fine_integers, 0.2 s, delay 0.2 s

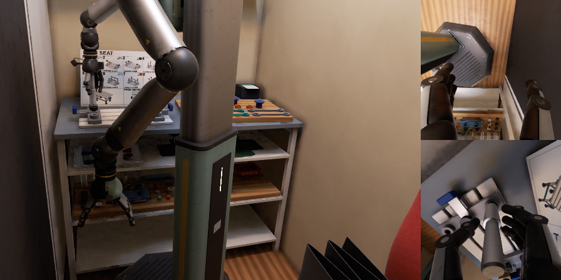R 621 -182 918, 0 0 -100, 41 -91 0, 40, tips 0 -29 145, 23 28 146, 0 28 147, -23 28 146. L 75 251 671, 0 2 -100, 66 75 1, 126, tips 0 76 145, 23 -74 147, 0 -74 147, -23 -74 147. Base. Camera -645 889 1301, 47 -81 -35, -85 -52 6
62103,-18210,91835,30697,6572,24,4004,0,-2948,14456,2303,2766,14640,0,2826,14687,-2303,2793,14638,7457,25114,67097,-11113,-29265,-313,12610,0,7572,14487,2303,-7405,14655,0,-7405,14655,-2303,-7405,14655,0,0,0

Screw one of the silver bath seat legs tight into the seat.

62098,-18187,91816,30695,6572,13,1595,0,-1670,14455,2303,1449,14640,0,1439,14628,-2303,1476,14638,7460,25117,67096,-11113,-29264,-308,12610,0,7576,14485,2303,-7410,14652,0,-7410,14652,-2303,-7410,14652,3,-4,-4
